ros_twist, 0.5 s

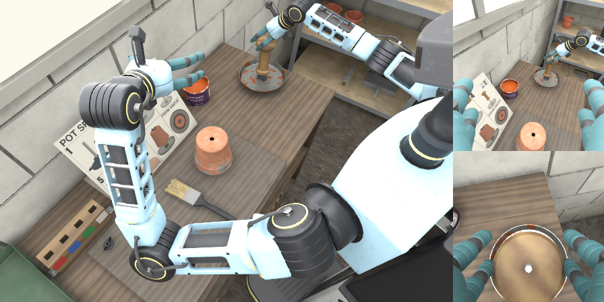R 728 -271 209, 58 8 -81, 14 -99 0, 74, tips 19 -46 132, 19 44 131, -19 45 131, -19 -46 131. L 489 229 516, 59 -68 -43, -72 -69 9, 112, tips 19 66 131, 19 -66 131, -19 -66 131, -19 66 131. Base. Camera 36 410 935, 43 -31 -85, -59 -81 -1

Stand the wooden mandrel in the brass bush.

right_twist: {linear: {x: -0.001, y: 0.000, z: 0.000}, angular: {x: 0.00, y: 0.00, z: 0.00}}
right_gripper: {position: 0.101}
right_thumb: {thumb_x: 0.000, thumb_y: -0.002, thumb_z: 0.000}
right_index: {index_x: 0.000, index_y: 0.004, index_z: 0.000}
right_middle: {middle_x: 0.000, middle_y: 0.030, middle_z: 0.011}
right_ring: {ring_x: 0.000, ring_y: -0.029, ring_z: 0.009}
left_twist: {linear: {x: 0.000, y: 0.000, z: 0.000}, angular: {x: 0.00, y: 0.00, z: 0.00}}
left_gripper: {position: 0.112}
left_thumb: {thumb_x: 0.000, thumb_y: 0.000, thumb_z: 0.000}
left_index: {index_x: 0.000, index_y: 0.000, index_z: 0.000}
left_middle: {middle_x: 0.000, middle_y: 0.000, middle_z: 0.000}
left_ring: {ring_x: 0.000, ring_y: 0.000, ring_z: 0.000}
cmd_vel: {linear: {x: 0.000, y: 0.000}, angular: {z: 0.000}}
